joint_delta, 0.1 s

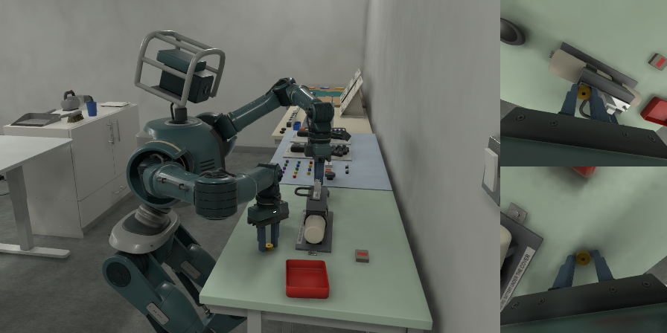R joints 101 46 -103 131 -88 82 -58, 329 -146 17, 1 0 -100, -62 -78 0, 34. L joints 122 21 -108 93 -61 84 81, 446 59 150, 0 0 -100, 27 -96 0, 22. Torso joints 252. Base. Camera 537 -1247 598, -22 93 -30, 97 23 0

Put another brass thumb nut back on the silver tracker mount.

R498501499499497499500466 L466508544498468529229478 B500500500
